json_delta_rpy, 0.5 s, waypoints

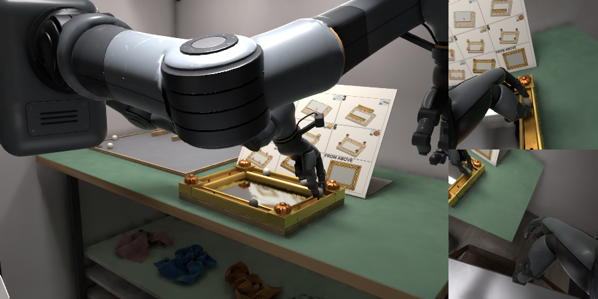R 455 -524 228, -43 -3 -90, 90 8 -43, 28, tips 17 16 108, 27 77 109, 6 44 74, -13 40 66. L 593 -176 57, 10 -33 -94, -85 -51 9, 6, tips 17 -30 123, 25 -60 125, 6 -45 64, -14 -43 56. Base. Camera -112 -860 393, 53 81 -25, 84 -55 1

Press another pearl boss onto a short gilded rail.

{"right": {"position": {"x": 0.2, "y": 0.2, "z": 0.3}, "grip": 0.30, "thumb": {"thumb_x": 0.6, "thumb_y": -0.9, "thumb_z": -0.3}, "index": {"index_x": 0.1, "index_y": -0.2, "index_z": 0.0}, "middle": {"middle_x": 0.0, "middle_y": 0.2, "middle_z": -0.6}, "ring": {"ring_x": -0.2, "ring_y": 0.0, "ring_z": 0.1}}, "left": {"position": {"x": 0.0, "y": -0.5, "z": -6.6}, "grip": 0.00, "thumb": {"thumb_x": 1.5, "thumb_y": -9.8, "thumb_z": -2.4}, "index": {"index_x": -0.8, "index_y": 8.9, "index_z": -2.9}, "middle": {"middle_x": 0.0, "middle_y": 0.0, "middle_z": -0.1}, "ring": {"ring_x": 0.1, "ring_y": 0.0, "ring_z": -0.1}}}
